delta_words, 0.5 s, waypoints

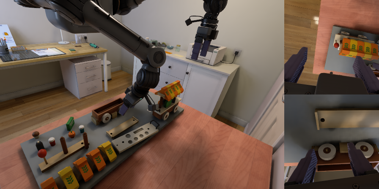R -32 398 538, -35 89 28, -55 4 -83, 62. L 287 155 673, 0 100 0, -67 0 -74, 94. Base. Camera 486, 5 51 86, 100 -9 0

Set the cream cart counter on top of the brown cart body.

R right 21 up 5 near 49 ccw 30 tipright 12 open 21 L right 0 tipaway 0 B500500500
